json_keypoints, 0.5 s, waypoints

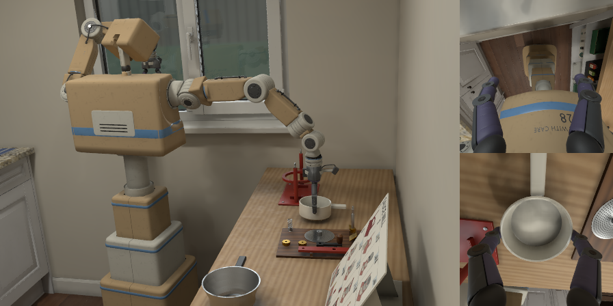R -30 -770 59, 0 0 -100, -98 -20 0, 110, tips 0 -64 147, 0 63 147. L 281 38 422, 0 0 -100, 0 -100 0, 126, tips 0 75 146, 0 -74 147. Base. Camera -1723 -1160 783, 88 37 -29, 37 -93 -7
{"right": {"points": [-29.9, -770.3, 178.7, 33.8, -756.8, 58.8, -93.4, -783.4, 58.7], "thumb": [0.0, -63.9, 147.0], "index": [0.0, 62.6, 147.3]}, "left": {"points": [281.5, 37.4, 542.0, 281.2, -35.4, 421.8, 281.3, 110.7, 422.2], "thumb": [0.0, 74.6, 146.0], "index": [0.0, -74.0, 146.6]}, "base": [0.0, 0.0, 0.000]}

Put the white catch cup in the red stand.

{"right": {"points": [-5.1, -732.8, 290.3, 51.5, -746.0, 170.5, -60.9, -719.7, 170.1], "thumb": [0.0, -46.5, 148.9], "index": [0.0, 34.6, 149.1]}, "left": {"points": [281.2, 38.5, 542.1, 281.1, -34.5, 422.1, 281.1, 111.6, 422.2]}, "base": [0.1, 0.0, 0.000]}
